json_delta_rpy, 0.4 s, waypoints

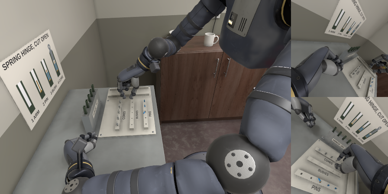R 479 -42 91, 9 0 -100, 100 -3 9, 4, tips 15 33 125, 15 60 126, 6 44 74, -10 40 66, -21 39 60. L 592 139 68, -37 -86 -34, -92 40 0, 0, tips 14 -39 123, 22 -48 125, 4 -49 125, -12 -51 122, -28 -53 110. Base. Camera 436 547 499, -4 -81 -58, -100 7 -3

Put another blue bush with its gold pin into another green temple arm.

{"right": {"position": {"x": -67.5, "y": -23.9, "z": -39.2}, "rotation": {"roll": -0.1, "pitch": 0.4, "yaw": 0.0}, "index": {"index_x": 0.2, "index_y": -0.7, "index_z": 0.1}, "middle": {"middle_x": 0.0, "middle_y": 0.0, "middle_z": -0.5}, "ring": {"ring_x": 0.0, "ring_y": 0.0, "ring_z": -0.5}, "little": {"little_x": 0.3, "little_y": 0.0, "little_z": 0.1}}, "left": {"position": {"x": -0.1, "y": 0.2, "z": 0.0}, "thumb": {"thumb_x": 0.7, "thumb_y": -2.7, "thumb_z": -0.5}, "index": {"index_x": 0.3, "index_y": -2.2, "index_z": 0.1}, "middle": {"middle_x": 0.1, "middle_y": -0.3, "middle_z": -0.6}, "ring": {"ring_x": 0.0, "ring_y": -0.3, "ring_z": -0.1}, "little": {"little_x": 0.2, "little_y": -0.5, "little_z": 0.0}}, "base": {"forward": 0.1, "left": 0.0, "turn_left": 0.0}}
